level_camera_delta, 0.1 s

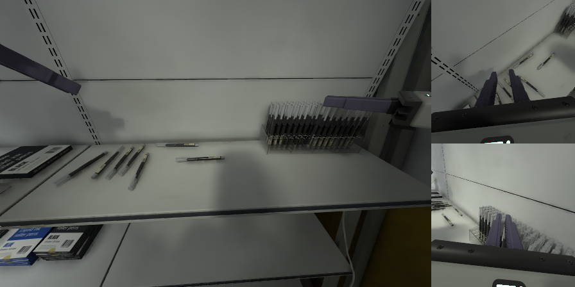R 313 103 395, -72 9 69, 69 0 72, 10. L -318 53 329, 39 67 63, 86 0 -52, 30. Base. Head 13 31. Camera 1367, 0 51 86, 100 0 0

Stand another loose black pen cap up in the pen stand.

R501500500500500500515 L500500500 B500500500
